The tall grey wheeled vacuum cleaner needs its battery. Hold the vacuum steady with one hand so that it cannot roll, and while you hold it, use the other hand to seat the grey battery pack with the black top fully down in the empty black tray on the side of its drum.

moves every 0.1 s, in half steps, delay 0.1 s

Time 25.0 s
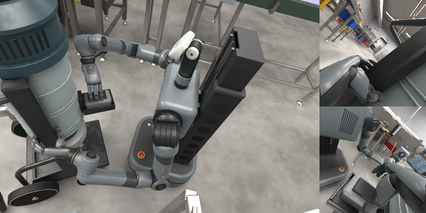C552 R451683406499600498536498407096t517487622i529606623m506607625r482607621e490678487 L411695346446500584584500554065t517495624i527413624m506413625r484412621e538732316

Li499522498r499505500
Lt503464495i499520499m500511499r499505500
R511496504 Lt501483500i500509500m500505500r499502500
R527492511 Lt500501500i500499500m500499500r500499500
R540486517
R548484519 Lt500501500i500498500m500498500r500498500
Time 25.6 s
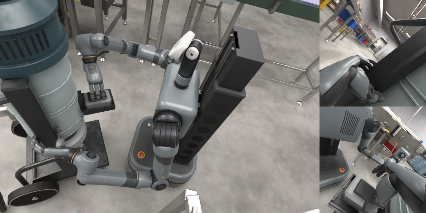C552 R454682407499600498536498407096t517487622i529606623m506607625r482607621e491679489 L411695346446500584584500554068t517497624i527412625m506412625r484412621e538732316

R553482521 Lt500501500i500498500m500498500r500498500
R555482522 Lt500503500i500497500m500496500r500496500
R553482523 Lt500507500i501491500m500491500r499491500
R553484521 Lt500511499i501487500m500487500r499488500
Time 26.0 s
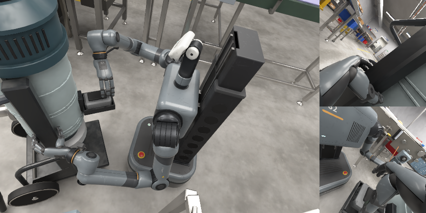C552 R465678411499600497536498407096t517487622i529606623m506607625r482607621e496679495 L411695346446500584584500554073t517499624i528409624m506409625r483409621e538732316

R552484519 Lt500512498i501488499m500487500r499488500
R550484519 Lr499492500
R540486517 L506500491i500498499
R527490511 L516500475
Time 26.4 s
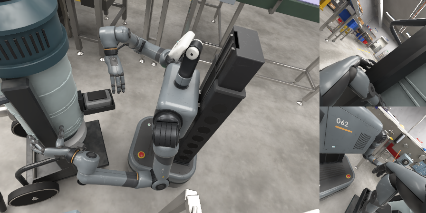C552 R477674415499600497536498407096t517487622i529606623m506607625r482607621e501679500 L411695346446500584584500554096t517512622i529395624m506394625r482394621e538732316

R513494506 L527500460
L537500448
L552500452
L566500463e568490514
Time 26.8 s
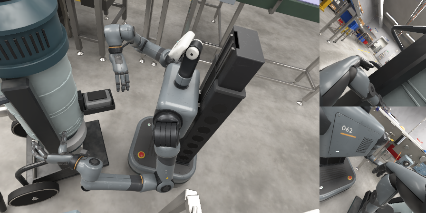C552 R481673417499600498536498407096t517487622i529606623m506607625r482607621e503679502 L417695338446500584584500554096t517513622i529398625m506394625r482393621e544730313

L573500476
L568500485e568484518
L551500492e558480505
L536498495e540482499
